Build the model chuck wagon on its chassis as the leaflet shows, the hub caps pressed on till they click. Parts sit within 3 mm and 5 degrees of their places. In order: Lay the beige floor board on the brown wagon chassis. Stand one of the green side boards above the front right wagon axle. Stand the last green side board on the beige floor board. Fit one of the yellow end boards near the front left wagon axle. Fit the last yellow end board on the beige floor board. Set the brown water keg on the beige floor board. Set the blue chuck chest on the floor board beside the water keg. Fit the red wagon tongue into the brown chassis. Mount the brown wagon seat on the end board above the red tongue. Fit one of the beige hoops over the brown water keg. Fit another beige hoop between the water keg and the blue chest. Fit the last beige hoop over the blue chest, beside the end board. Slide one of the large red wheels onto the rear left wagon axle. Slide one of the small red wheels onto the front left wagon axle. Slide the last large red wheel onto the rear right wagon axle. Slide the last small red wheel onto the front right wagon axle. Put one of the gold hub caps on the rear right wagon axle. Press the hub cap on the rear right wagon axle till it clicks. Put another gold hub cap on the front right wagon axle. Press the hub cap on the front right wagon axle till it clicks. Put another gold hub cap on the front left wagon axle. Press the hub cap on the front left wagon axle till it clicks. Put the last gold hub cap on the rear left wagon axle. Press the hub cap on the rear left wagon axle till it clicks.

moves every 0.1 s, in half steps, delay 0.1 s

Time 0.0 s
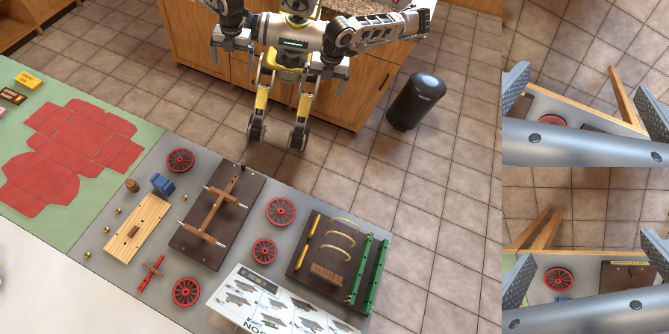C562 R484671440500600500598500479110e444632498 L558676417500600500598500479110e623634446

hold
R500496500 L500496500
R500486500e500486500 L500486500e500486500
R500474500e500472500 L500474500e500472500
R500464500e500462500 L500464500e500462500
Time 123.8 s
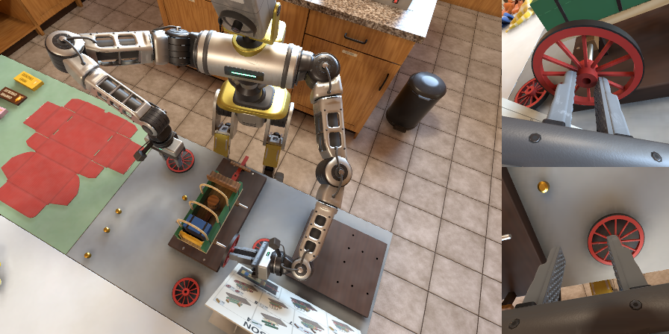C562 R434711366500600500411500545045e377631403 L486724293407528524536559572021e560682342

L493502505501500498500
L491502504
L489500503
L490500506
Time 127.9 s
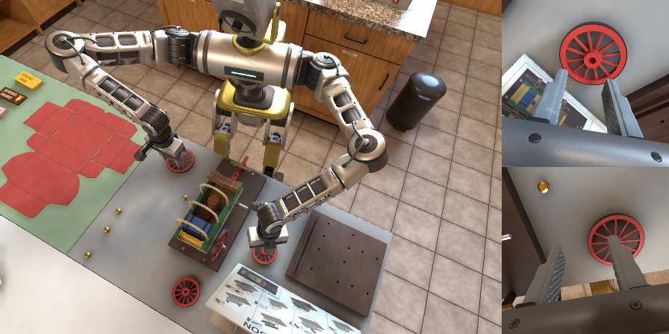C562 R434711366500600500411500545045e377631403 L513730297501598481599502515038e569642336

hold
L500502500500500500500
hold
hold
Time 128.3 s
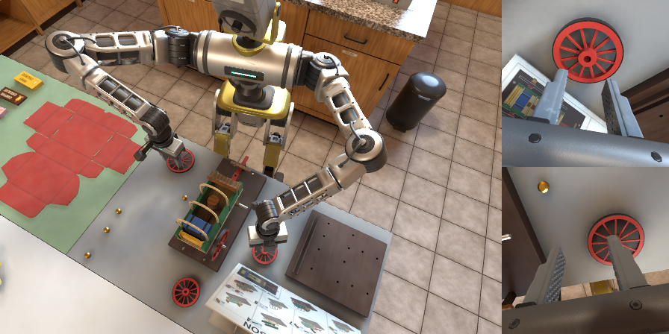C562 R434711366500600500411500545045e377631403 L513731297503598479599500514038e568642336

L500510500
L500522500
L500536500
L500542500
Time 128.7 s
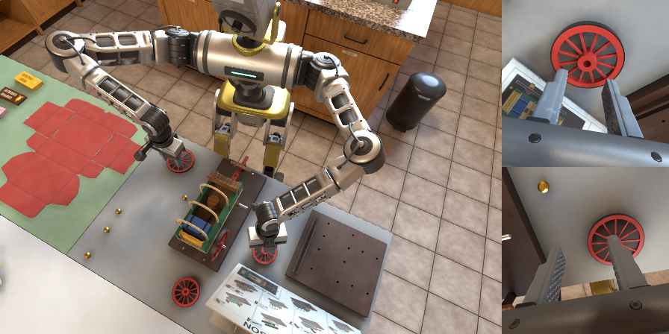C562 R434711366500600500411500545045e377631403 L513736297503598480599500514038e567645336

L499538502
L500524500
L500512500
hold
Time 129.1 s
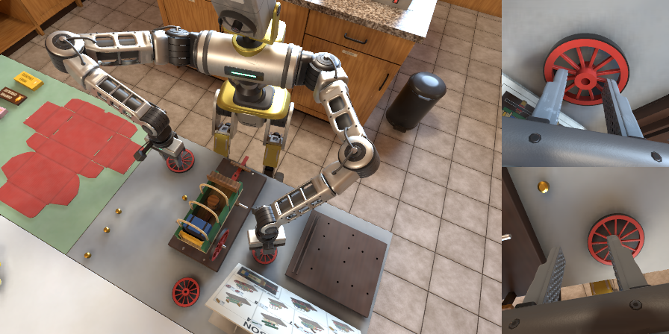C562 R434711366500600500411500545045e377631403 L513742297503598480599500514038e566648335

hold
hold
L500500500500500500473
hold
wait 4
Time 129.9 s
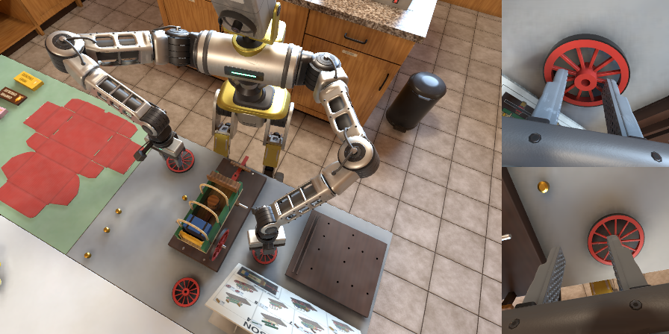C562 R434711366500600500411500545045e377631403 L513742297503598479599500514026e566649335

hold
hold
L500496500
L499492502503498499500
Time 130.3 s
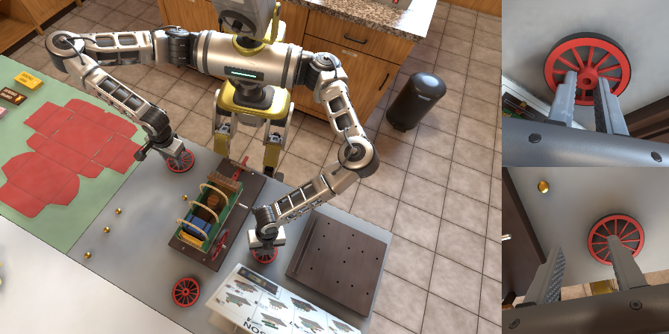C562 R434711366500600500411500545045e377631403 L513742297503598480599500514020e566648335

L502484508511492501500
L508478515523486503500
L513478523536478508500
L515484535545472513500
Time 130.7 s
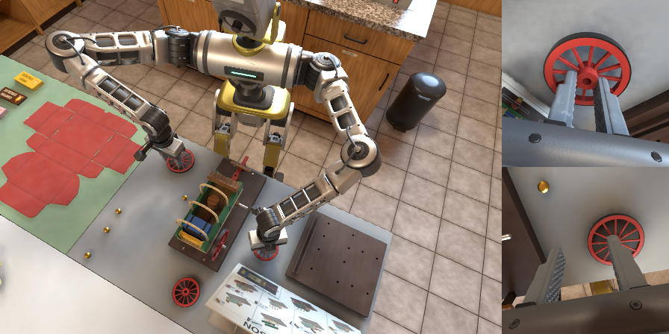C562 R434711366500600500411500545045e377631403 L515737300501600496597500524020e568648336

L514488542550468516500
L512488545551468519500
L507488545549468522500
L503488545547466526500
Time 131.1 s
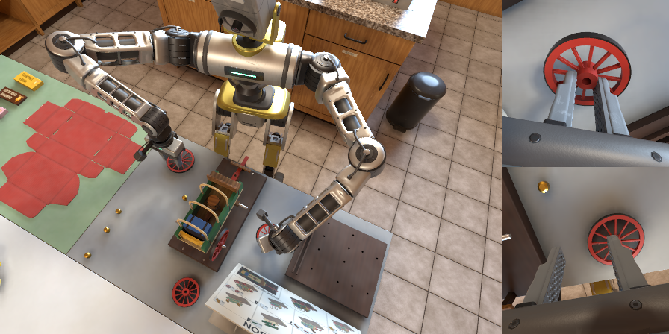C562 R434711366500600500411500545045e377631403 L517735310483593532588500547020e574654338

L497488544546466529500
L491488543544466533500
L484486542543468535500
L477486538541468538500
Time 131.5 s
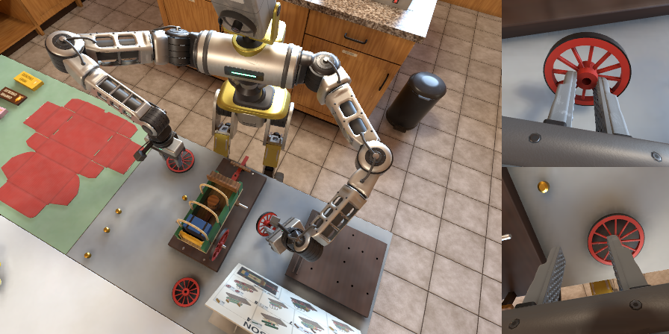C562 R434711366500600500411500545045e377631403 L516732319451571551573500568020e583663342

L471486532537466541500e531544526
L465488527534466541500e528542529
L463488523530470541500e518544526
L463488518523474537500
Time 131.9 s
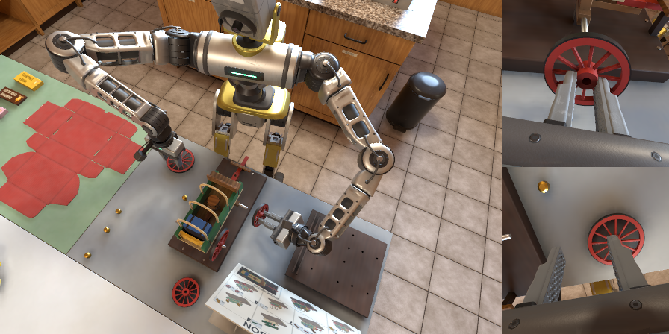C562 R434711366500600500411500545045e377631403 L508729325421537550554500584020e588673348

L468492512517480527500
L476496510509488516500
L485498508503494506500
hold
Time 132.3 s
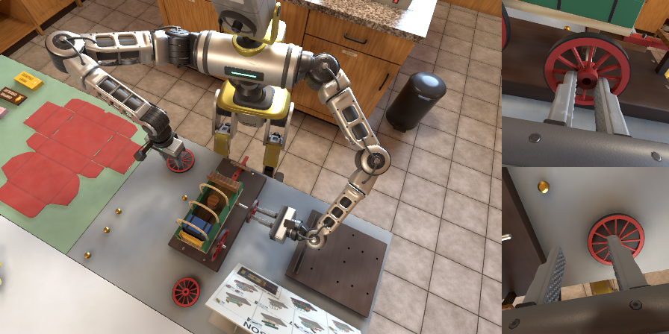C562 R434711366500600500411500545045e377631403 L503728328412521543544500590020e589678351

L500500500500500500500
hold
hold
L497500501500502500500
L494502503
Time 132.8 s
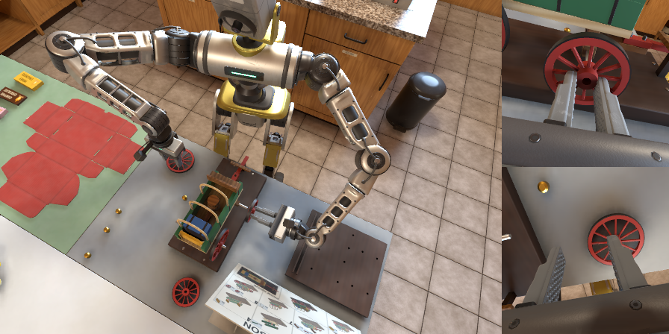C562 R434711366500600500411500545045e377631403 L503728328412521543544500590020e589678351

L490502506500502500500
L490502506
L491500504
L490500506
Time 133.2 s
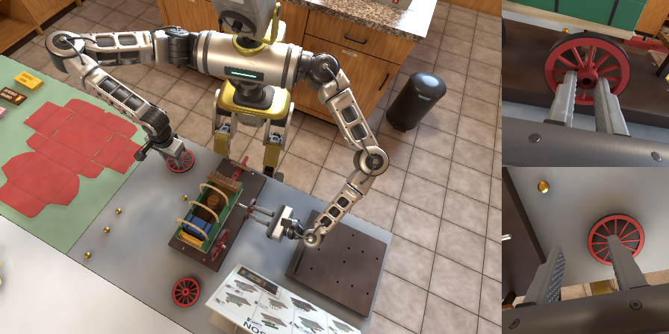C562 R434711366500600500411500545045e377631403 L501728329413521545546500589020e588678351

L490500506
L490500506
L490500506
L491500504
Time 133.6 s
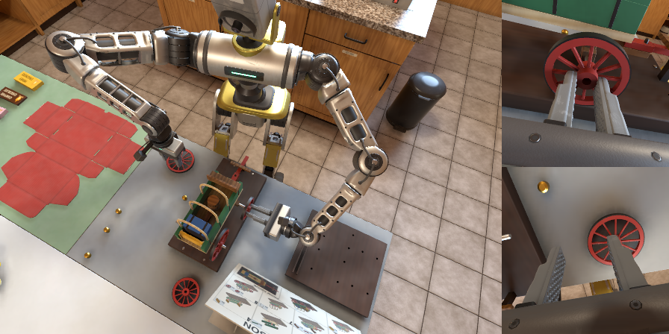C562 R434711366500600500411500545045e377631403 L498728330413521544546500589020e588679351

L491500504
L490500506
L490500506
L490500506
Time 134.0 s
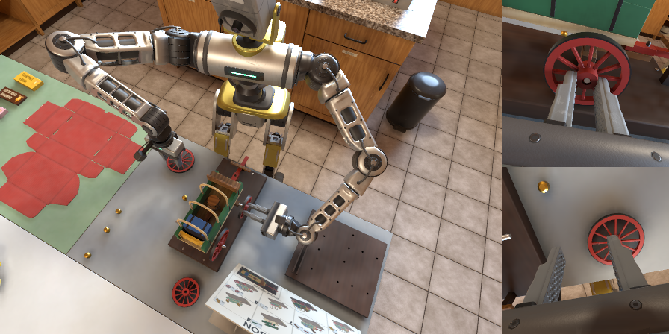C562 R434711366500600500411500545045e377631403 L496728331413521544546500589020e587679351

L490500506
L490500506
L492500502
L497500501
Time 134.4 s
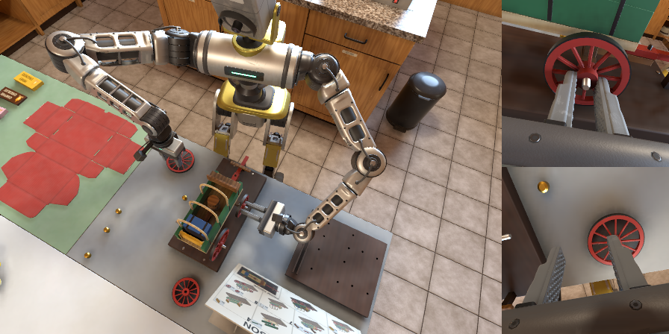C562 R434711366500600500411500545045e377631403 L494728332413521545546500589020e587679350

hold
hold
R501506507503492499500 L499500502500500500514
R498512517505482498500 L500500500
R497522530506466497500e488524514 L506500497
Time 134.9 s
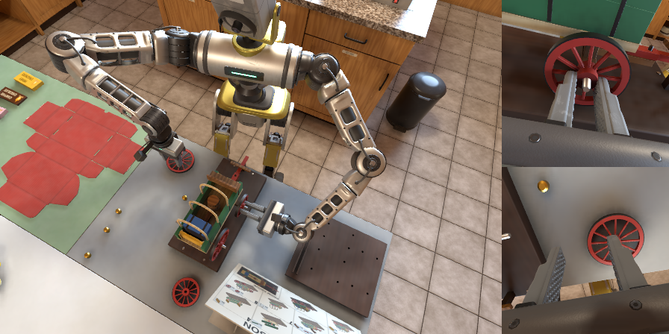C562 R434711367501600501409500541045e377632403 L494728332413521544545500589033e587679350

R497530539508452498500e486532513 L515498490499502497500
R496534546512444499500 L523492478494506490500
R495538547514442499500e495528502 L525486466488512480500
R494540549513440500500e496534498 L515474456480520469500
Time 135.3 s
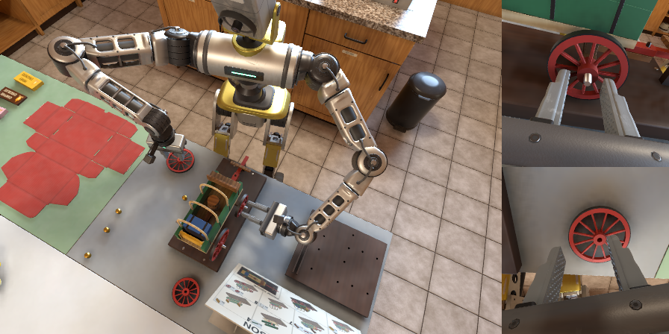C562 R433718376500600509400500505045e375639405 L498727329416527547548500588034e587675348

R491540545512440502500e500528491 L501464448474528461500
R492542536511448501500e504532488 L489458444468530458500
R495540529510456503500e503536486 L483456443466530459512
R498530517506470501500e505524487 L480452444463532459500
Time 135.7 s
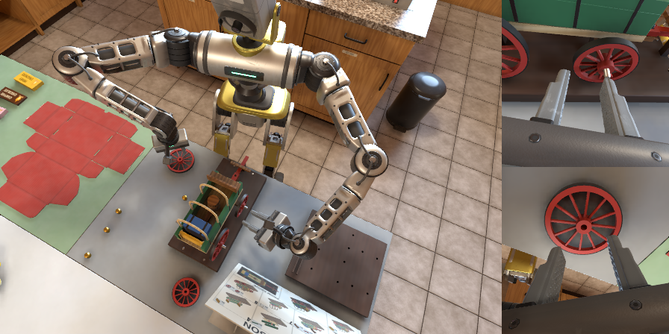C562 R431727385493598517407500463045e375646402 L498719317439559553565501576039e574659338

R498520508502484501500 L479450443459532462500
R498512504 L477450442456530465500
L475448441455530466500
L472448439453532470500
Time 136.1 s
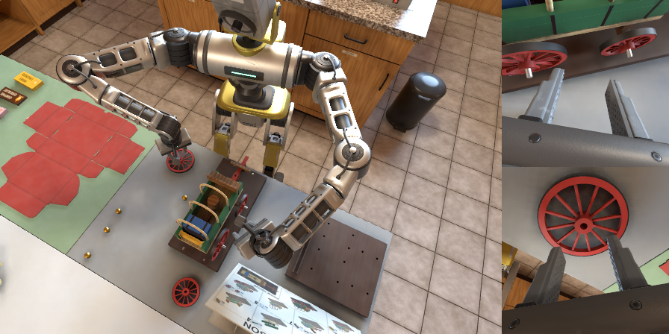C562 R431731387490598518412500453045e375648401 L493708304471587540582500558046e554644334

L470446438453532474500
L470444438451532478500
L471444436448530479500
L467446439450528484500e448454520
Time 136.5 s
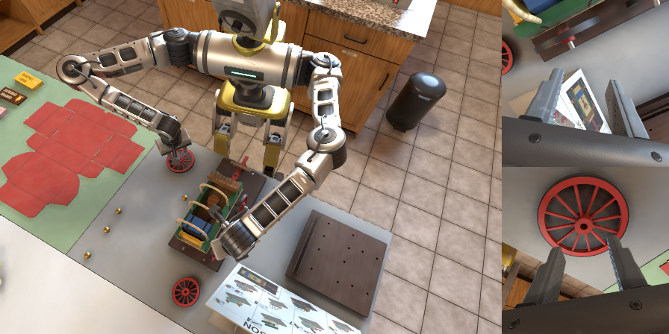C562 R431731387490598518412500453045e375648401 L487695290497600508593500536046e538634337

L467450443454528489500
L475460457464522492500
L485474474478512495500
L493488487489506499500
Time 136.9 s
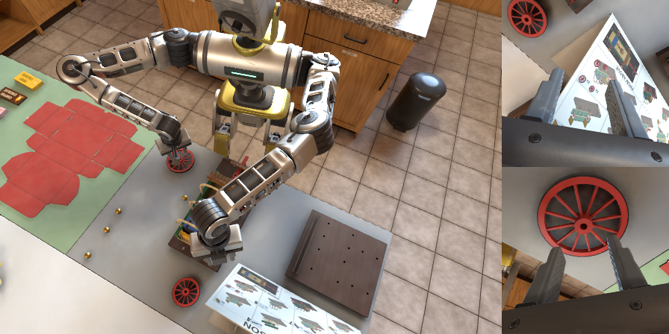C562 R431731387490598518411500453045e375648401 L481685280504597477598500518046e532627340

L497498496496502500500
hold
hold
R500510500502500501500
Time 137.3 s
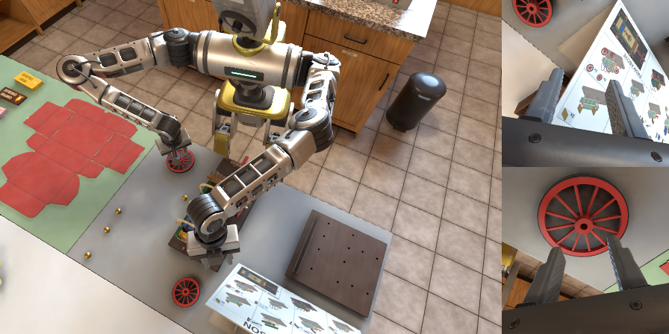C562 R431731387490598518411500453045e375648401 L480685278505596474599500517046e532627340

R500522500
R500534500
R500542500e501534498
R500538500e502536501
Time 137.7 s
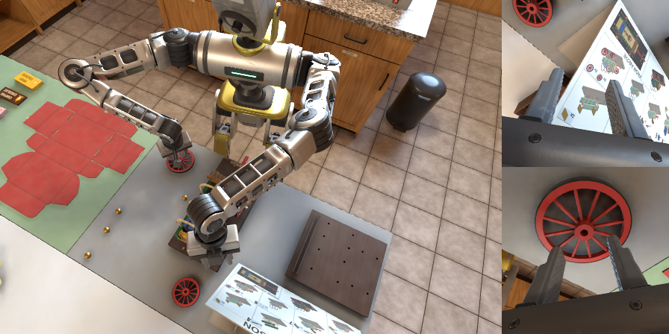C562 R431737387490598519412500453045e376652400 L480685278505596474599500517046e532627340

R500526500e501518498
R501512498
hold
hold
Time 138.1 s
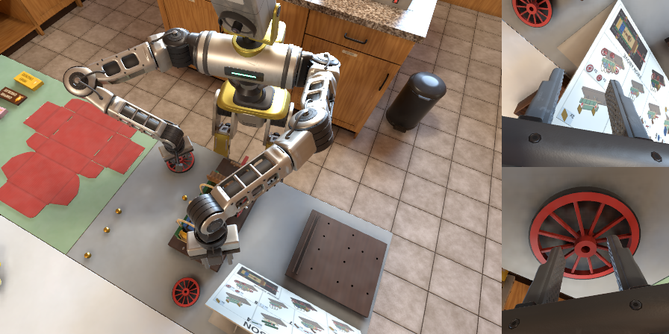C562 R431742386490598519412500453045e377655399 L480685278505597474599500517046e532627340

hold
R499500502500500500465
hold
hold
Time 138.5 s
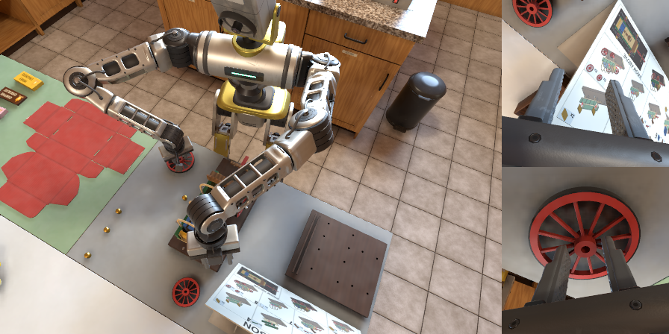C562 R431742387490598518412500453020e377655399 L480685278505596474599500517046e532627340

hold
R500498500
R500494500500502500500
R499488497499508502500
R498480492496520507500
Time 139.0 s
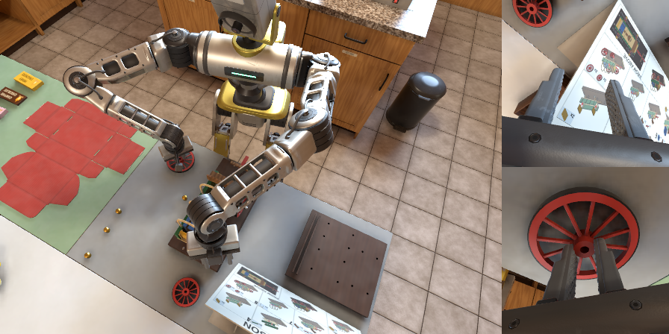C562 R431741387490598519411500455019e376654400 L480685278505596474599500517046e532627340

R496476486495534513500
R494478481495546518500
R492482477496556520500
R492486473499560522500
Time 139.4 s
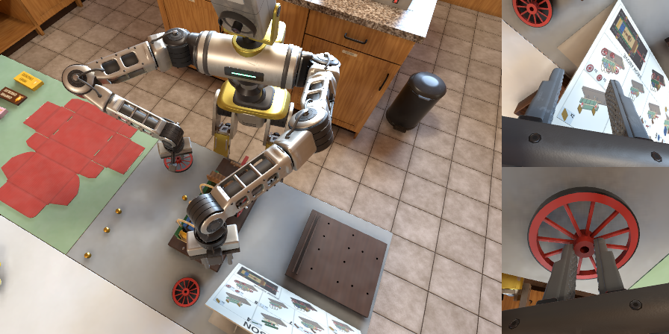C562 R430736383485597518402488482020e377653397 L480685279505596474599500517046e532627340

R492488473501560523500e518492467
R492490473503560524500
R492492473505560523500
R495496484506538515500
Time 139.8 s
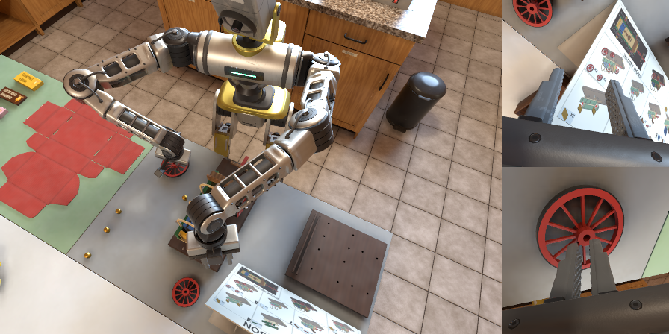C562 R428733377478593528408471527010e382653390 L480685279505596474599500517046e532627340

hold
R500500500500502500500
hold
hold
